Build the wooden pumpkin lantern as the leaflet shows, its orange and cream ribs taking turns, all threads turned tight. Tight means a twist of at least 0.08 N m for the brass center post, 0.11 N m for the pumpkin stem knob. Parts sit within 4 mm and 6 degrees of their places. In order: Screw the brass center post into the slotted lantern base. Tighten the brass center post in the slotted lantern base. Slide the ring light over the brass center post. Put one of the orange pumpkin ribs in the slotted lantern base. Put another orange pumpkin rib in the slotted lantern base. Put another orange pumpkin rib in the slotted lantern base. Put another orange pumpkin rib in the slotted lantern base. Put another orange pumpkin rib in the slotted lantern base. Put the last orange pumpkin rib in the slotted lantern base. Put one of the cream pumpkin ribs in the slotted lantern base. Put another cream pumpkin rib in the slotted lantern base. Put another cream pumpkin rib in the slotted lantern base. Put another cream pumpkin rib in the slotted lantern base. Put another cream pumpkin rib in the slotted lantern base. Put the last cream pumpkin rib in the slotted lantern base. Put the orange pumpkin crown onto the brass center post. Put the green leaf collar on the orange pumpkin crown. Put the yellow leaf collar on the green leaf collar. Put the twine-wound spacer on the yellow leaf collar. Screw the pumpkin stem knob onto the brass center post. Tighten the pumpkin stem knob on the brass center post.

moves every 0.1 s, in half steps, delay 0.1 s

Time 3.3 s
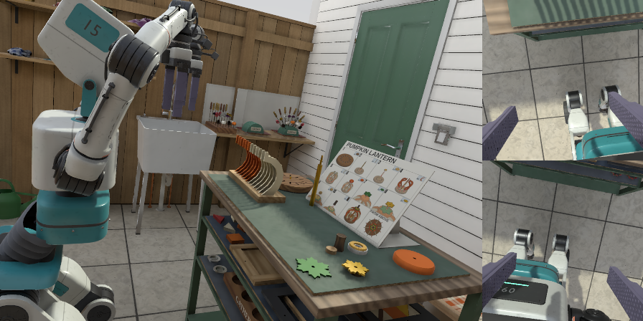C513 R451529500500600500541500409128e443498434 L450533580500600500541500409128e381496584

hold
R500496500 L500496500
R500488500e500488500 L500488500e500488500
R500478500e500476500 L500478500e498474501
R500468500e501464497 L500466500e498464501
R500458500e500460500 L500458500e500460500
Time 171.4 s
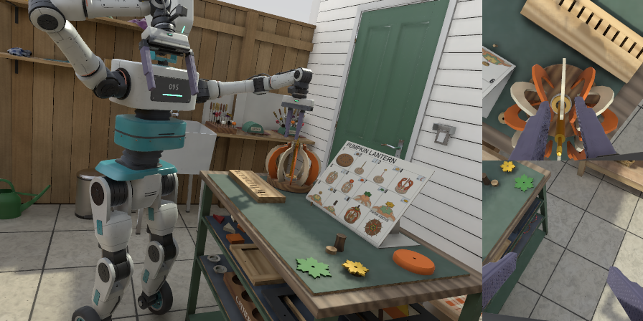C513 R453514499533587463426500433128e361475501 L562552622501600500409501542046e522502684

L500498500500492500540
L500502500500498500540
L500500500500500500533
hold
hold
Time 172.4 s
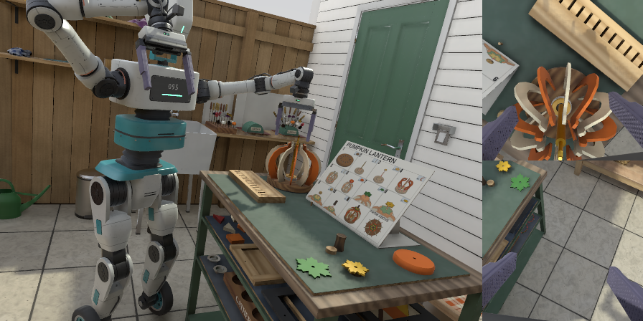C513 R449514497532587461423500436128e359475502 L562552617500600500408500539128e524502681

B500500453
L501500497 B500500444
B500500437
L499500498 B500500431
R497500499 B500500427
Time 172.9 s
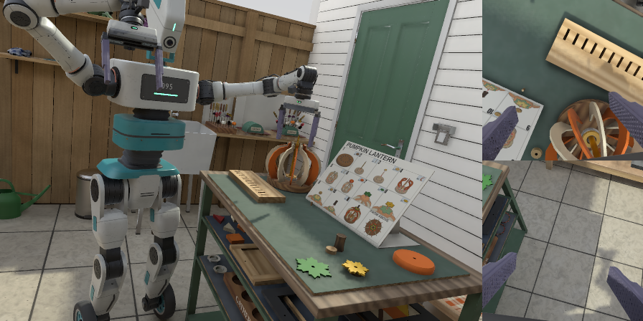C513 R423514491524587456412500453128e337475513 L558552584500600500418500557128e533502657

B500500424
L499500498 B500500422
B500500422
L500500500 B500500425
B500500429
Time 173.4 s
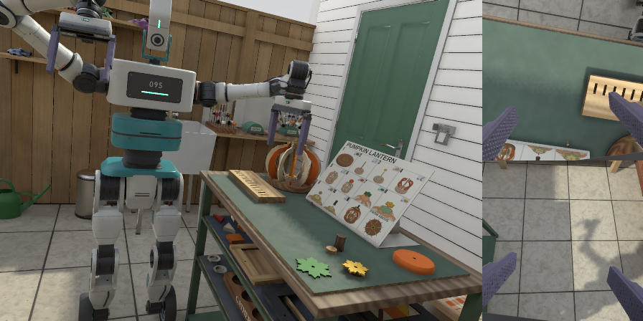C513 R385514490510586451402500480128e310475537 L542552540500600500438500578128e539502617

B500500433
B500500439
B500500447
R502500499 L501500502 B500500457
B500500467
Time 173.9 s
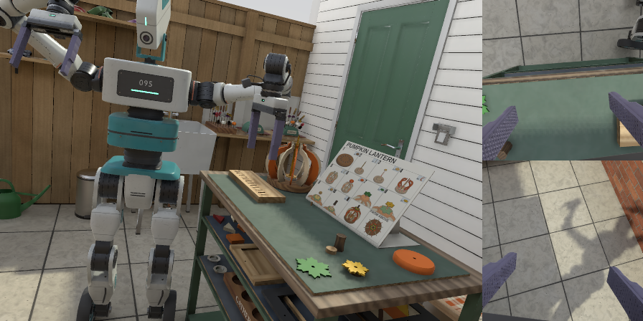C513 R356514498498586450400500503128e293475562 L520552511501600500458500591128e535502584

L503500501 B500500477
R502500499 L503500501 B500500487
L504500503 B502500497
R503500501 B506500504
B513500508
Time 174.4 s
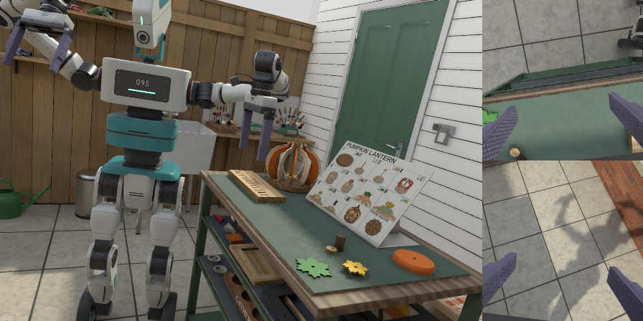C513 R349514501495586450400500509128e289475570 L514551504501600500463500593128e532502575

B520500511
R500502496 B527500514
B533501517
B539501521
B544501524
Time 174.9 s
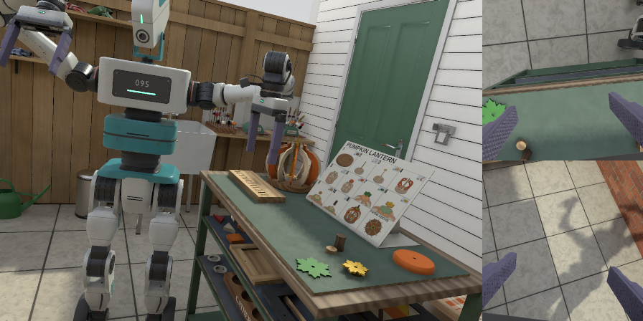C513 R357514484498586450400500504128e293475553 L521551496501600500458501591128e535502569

B549501527
R501500497 B554501529
B559502532
L502502499 B563502534
B565502535
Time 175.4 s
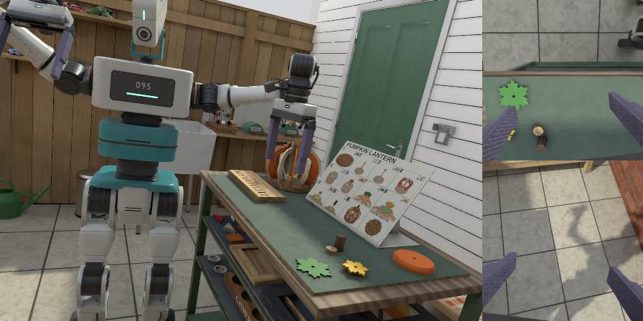C513 R376514451503586450400500493128e304475514 L538551481501600500448501586128e543502555

B567502537
B570503538
B571503539
B572503539
B571502539
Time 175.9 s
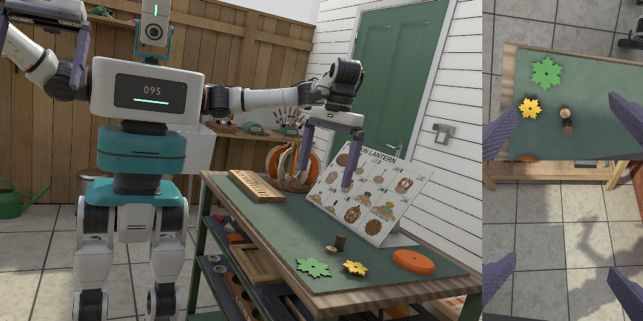C513 R407514410511587451402500479128e326475463 L562552464501600500436500577128e556502539

R501500502 B571502538
B569502537
B567503536
B565502535
B562502534
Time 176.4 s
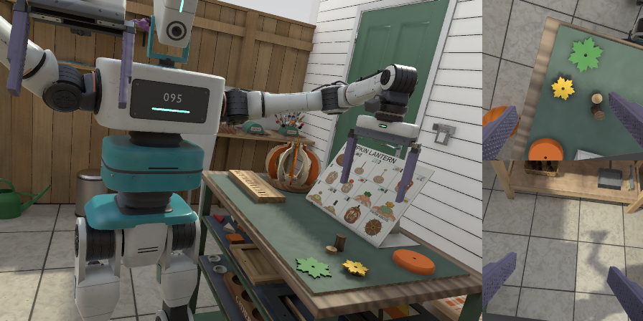C513 R442514375517587453406500465128e355475415 L588552450501600500426500567128e572502523

B558502532
B553502529
B548501526
B543501523
B538500521
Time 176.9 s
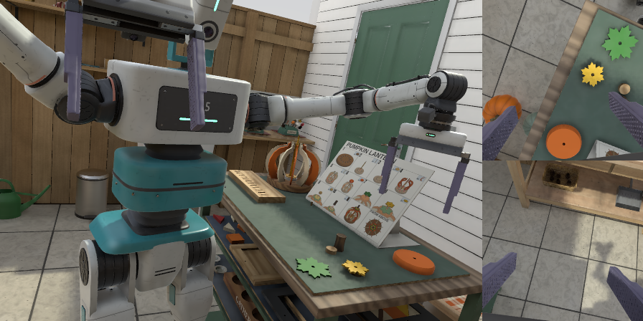C513 R473514351523587455411500454128e383475380 L610552443500600500419500558128e586502513

B532500518
R496498502 L497498499 B526500514
R496498502 L498498501 B519501510
B512500506
hold
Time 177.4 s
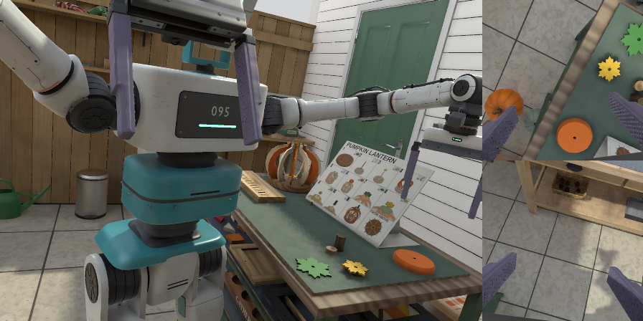C513 R489514341525587457414500450128e400475363 L621552440500600500416500554128e594502508

hold
hold
L500500500
hold
hold
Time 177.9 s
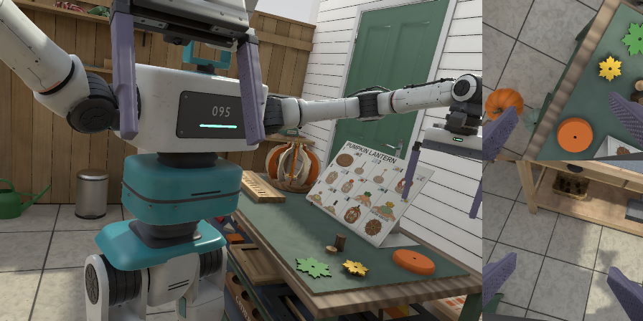C513 R490514341525587457414500449128e400475362 L621552440501600500416500554128e594502508

hold
L510522520
L522546538
L533564555
L539572563
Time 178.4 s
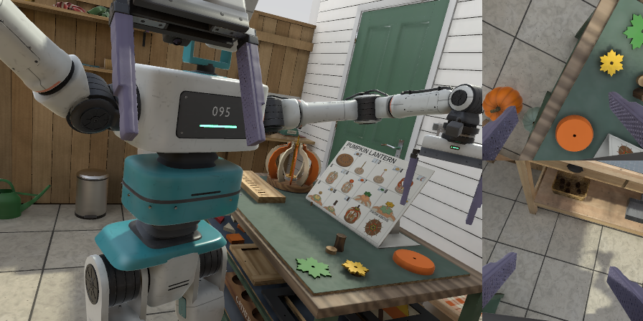C513 R490514341525587457414500449128e400475361 L624558445501600500416500554128e594505511

L542580570
L542586575
L543588577
L544586574
L542582570
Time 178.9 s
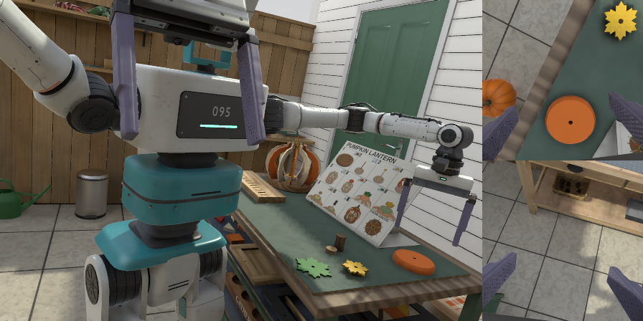C513 R490514341525587457414500449128e400475361 L636581465500600500416500554128e592514525

L538576566
L533564557
L526550547
L515528526
hold
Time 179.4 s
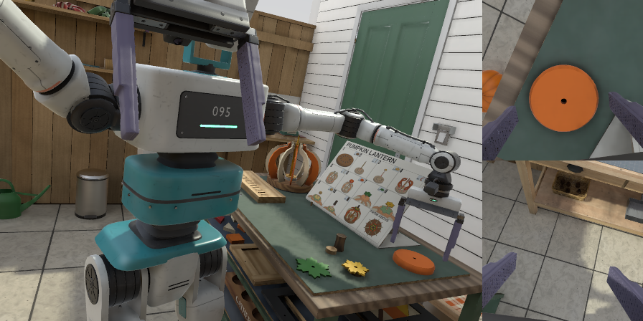C513 R490514341525587457414500449128e400475361 L644599481500600500416500554128e590519530

hold
L499500498
L500504500
L497520499
L494536496e501500497
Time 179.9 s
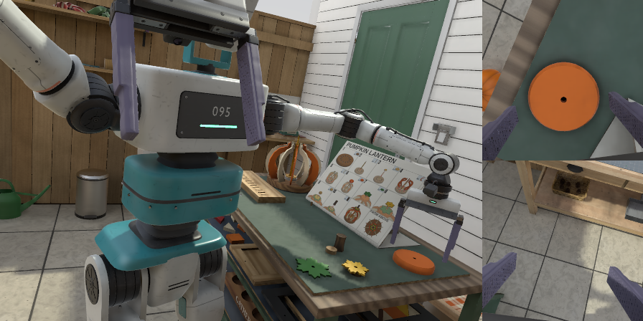C513 R490514341525587457414500449128e401475362 L645600481501600500416500554128e589520531

Re500496500 L494542496e504498494
L497538499
L500524500
L501510502
L500502500
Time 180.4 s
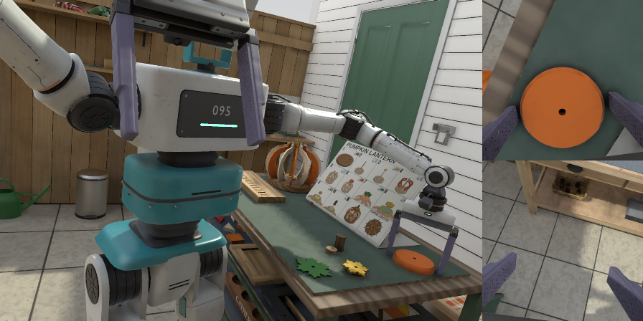C513 R490514341525587457414500449128e400474361 L644609480500600500416500554128e590520529

L500500500
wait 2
L500500500500500500460
L500500500500500500460
L500500500500500500460
L500500500500500500460
L500500500500500500490
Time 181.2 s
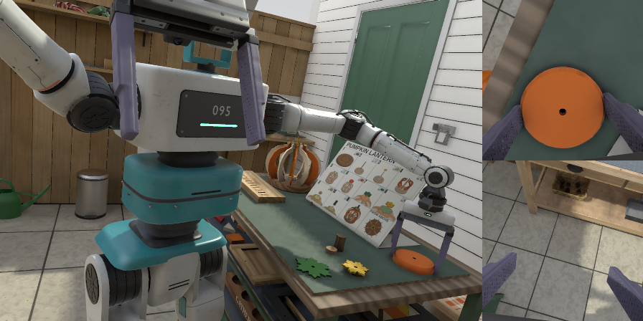C513 R490514341525587457414500449128e400474361 L644609480500600500416500554109e590520529

L500500500500500500490
L500500500500500500490
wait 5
L500482500
L500462500
L500438504
L498418510500498500500
L498400514
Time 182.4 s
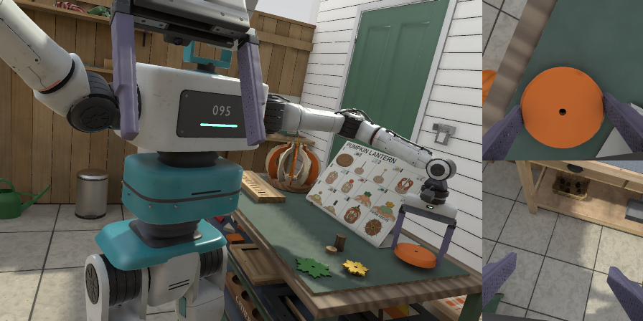C513 R490514341525587457414500449128e400474361 L644601481501600500416501554109e589519531

L497390517500498500500
L497386521501496502500
L499382525
L499382530503498501500
L501388533502498499500
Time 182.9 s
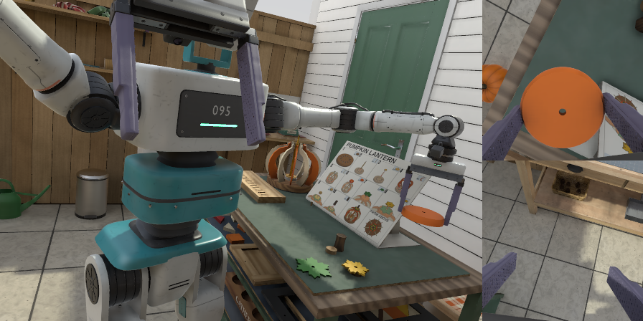C513 R490514341525587457414500449128e400474361 L643571486501600500414501551109e587516535

L502414530
L502440526
L504454525e498480496
L504456525e496474500
L506454529500498500500e494468501
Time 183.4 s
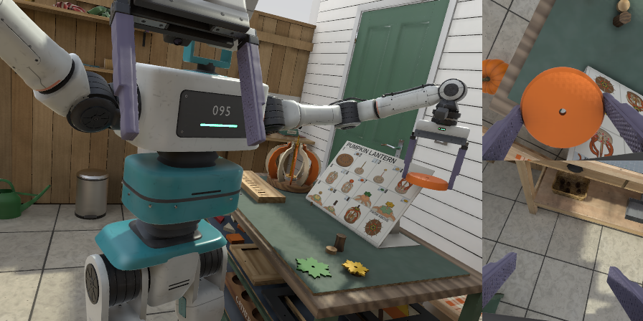C513 R490514341525587457414500449128e400475362 L644549494501600500414501551109e587512534

L510458538e492462502
L511460544e489460505
L514460554e488462506
L519464569502502499500e488466504
L522474574e493474499
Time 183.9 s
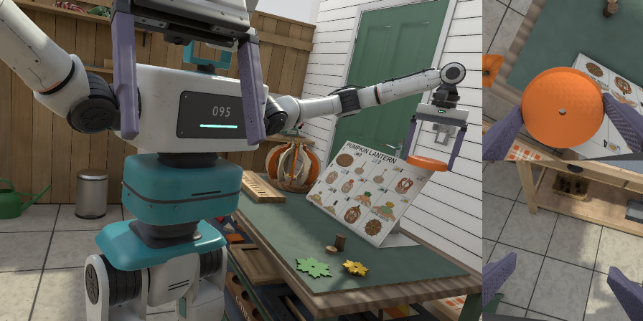C513 R490514341525587457414500449128e400474362 L646537505500600500413500550109e585502535

L522484570502502499500e496484497
L516492550
hold
hold
hold
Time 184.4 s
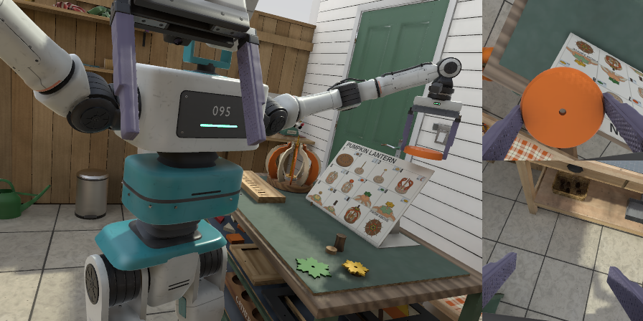C513 R490514341525586457414500449128e400475362 L650533520501600500414500551109e584498535

L500500500
B499500503
B495500513
B490500528
R500498504 L500500504 B485499542
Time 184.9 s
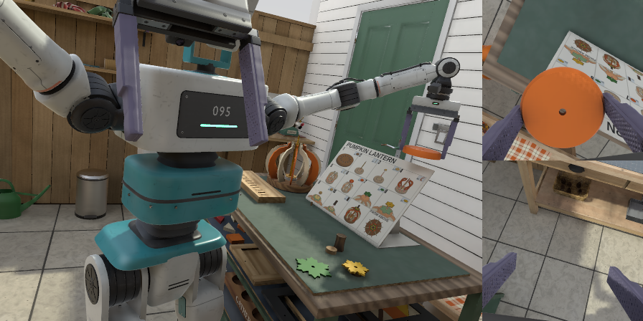C513 R491514341526587457415500448128e402475361 L649533523501600501413500550109e582498537

L499500507 B481499553
R501500502 B477499562
B475499569
B475498572
R500498500 L498498501 B475498572
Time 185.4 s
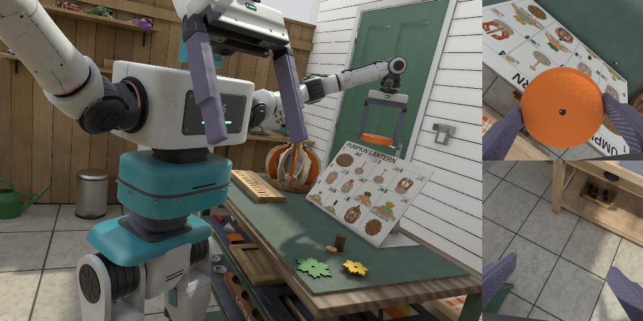C513 R509514357534587464427500431128e418474358 L625534568501600501405500531109e557498567

B476498569
B478499563
B481499554
B485499542
L503500496 B490500529
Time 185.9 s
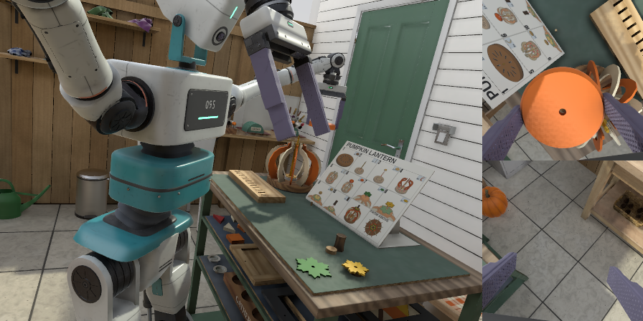C513 R526514381542587473447500415128e437474358 L586533614501600501400501506109e520498596

R500502496 B495500515
R500502496 L504500496
hold
R499500498
hold
